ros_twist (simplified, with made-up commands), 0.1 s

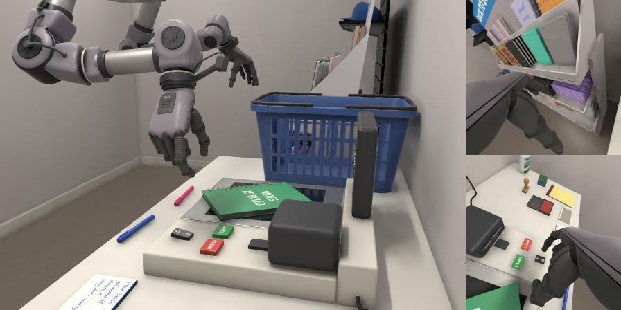R 373 -454 127, 22 29 -93, -10 -94 -31, 38, tips 15 10 115, 24 82 116, 5 43 74, -11 40 66, -27 37 60. L 244 372 209, 3 -1 -100, -54 -84 -1, 96, tips 15 12 123, 26 -105 124, 5 -106 125, -16 -106 122, -40 -102 103. Base. Camera 644 -1154 329, -27 93 -24, 96 28 0

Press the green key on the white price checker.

right_twist: {linear: {x: 0.029, y: 0.008, z: -0.035}, angular: {x: 0.00, y: 0.00, z: 0.00}}
right_gripper: {position: 0.038}
right_thumb: {thumb_x: 0.000, thumb_y: 0.000, thumb_z: 0.000}
right_index: {index_x: 0.000, index_y: 0.000, index_z: 0.000}
right_middle: {middle_x: 0.000, middle_y: 0.000, middle_z: 0.000}
right_ring: {ring_x: 0.000, ring_y: 0.000, ring_z: 0.000}
right_little: {little_x: 0.000, little_y: 0.000, little_z: 0.000}
left_twist: {linear: {x: 0.000, y: 0.000, z: 0.000}, angular: {x: 0.00, y: 0.00, z: 0.00}}
left_gripper: {position: 0.096}
left_thumb: {thumb_x: 0.000, thumb_y: 0.000, thumb_z: 0.000}
left_index: {index_x: 0.000, index_y: 0.000, index_z: 0.000}
left_middle: {middle_x: 0.000, middle_y: 0.000, middle_z: 0.000}
left_ring: {ring_x: 0.000, ring_y: 0.000, ring_z: 0.000}
left_little: {little_x: 0.000, little_y: 0.000, little_z: 0.000}
cmd_vel: {linear: {x: 0.000, y: 0.000}, angular: {z: 0.00}}
